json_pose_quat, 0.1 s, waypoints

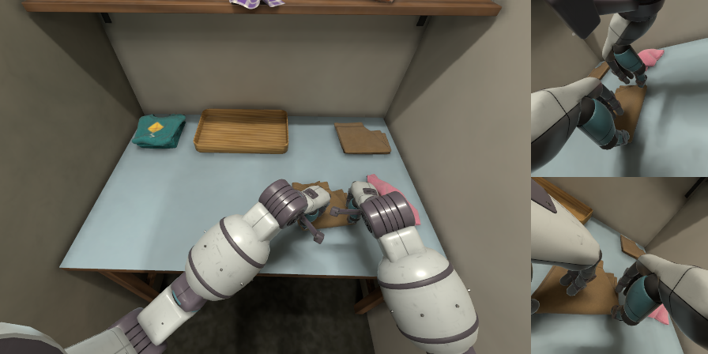R 532 -233 879, 8 -2 -100, 98 -20 9, 32, tips 22 34 153, 30 85 154, 6 89 154. L 503 -109 876, 7 -5 -100, -80 60 -8, 37, tips 21 -29 153, 30 -87 155, 6 -87 154. Base. Camera 124 6 1528, 63 5 -78, 8 -100 0
{"right": {"position": [0.532, -0.233, 0.879], "rotation": [0.035, 0.774, 0.632, 0.026], "gripper": 0.032, "thumb": [0.022, 0.034, 0.153], "index": [0.030, 0.085, 0.154], "middle": [0.006, 0.089, 0.154]}, "left": {"position": [0.503, -0.109, 0.876], "rotation": [0.017, -0.446, 0.894, -0.038], "gripper": 0.037, "thumb": [0.021, -0.029, 0.153], "index": [0.030, -0.087, 0.155], "middle": [0.006, -0.087, 0.154]}, "base": [0.000, 0.000, 0.000]}

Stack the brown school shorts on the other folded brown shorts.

{"right": {"position": [0.529, -0.234, 0.878], "rotation": [0.036, 0.774, 0.632, 0.025], "gripper": 0.034, "thumb": [0.022, 0.031, 0.153], "middle": [0.006, 0.087, 0.154]}, "left": {"position": [0.500, -0.113, 0.874], "rotation": [0.016, -0.446, 0.894, -0.040], "thumb": [0.021, -0.030, 0.153], "middle": [0.006, -0.087, 0.155]}}
